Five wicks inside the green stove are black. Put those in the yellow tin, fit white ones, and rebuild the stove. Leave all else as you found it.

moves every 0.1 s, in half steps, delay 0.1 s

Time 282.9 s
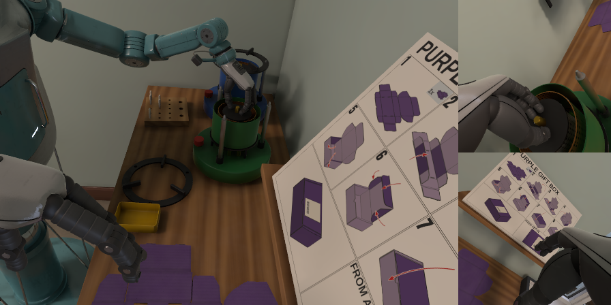C539 R471567292529596496595471488096t515488623i521606624m504606625e376566273 L518627460500600500410500544021t515472625i524435626m506435626e437606499

Lt500496500i500506500m500506500
Lt500495500i500506500m500506500
Lt500495500i500507500m500506500
Lt500497500i500506500m500501500
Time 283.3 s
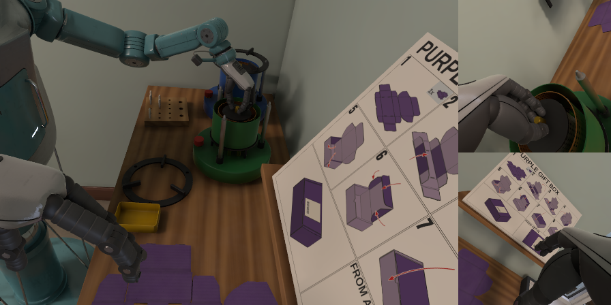C539 R471567292529596496595471488096t515488623i521606624m504606625e376566273 L518627460500600500410500544010t515467625i524442626m506442626e437606499

Lt500497499i499502499m500503498
Lt500492497i499503498m500505497
Lt501489496i499503498m500506497
Lt501490497
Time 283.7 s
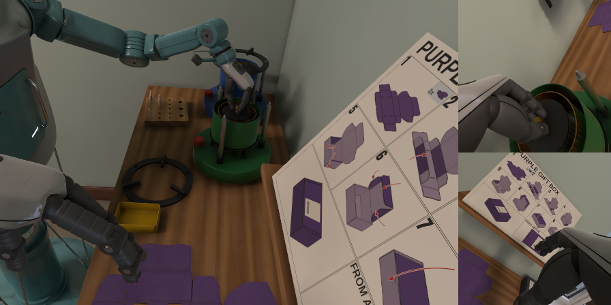C539 R471567292529596496595471488096t515488623i521606624m504606625e376566273 L518627460500600500410500544006t515466625i524445626m506443626e437606499

L500492500
L500480500
L497458499500504500500
L491434495500510500500
